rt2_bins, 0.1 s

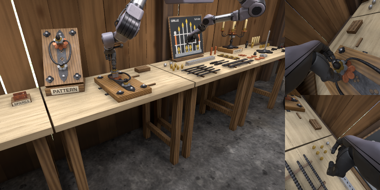R 228 -301 1032, 0 0 -100, 90 43 0, 14, tips 16 26 108, 23 66 110, 5 43 74, -11 40 66, -27 38 59. L 316 363 965, 3 -1 -100, -90 43 -3, 50, tips 17 -6 125, 23 -70 125, 5 -70 125, -11 -40 66, -27 -38 59. Base. Camera -870 848 1323, 77 -47 -43, -53 -85 -3

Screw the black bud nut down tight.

0 128 128 128 128 128 128 218 128 128 128 128 128 128 128 128 128 128 128 128 128 128 128 128 128 131 128 128 128 153 127 122 127 128 128 128 128 128 128 128 128 128 128 128 128 128 128 128
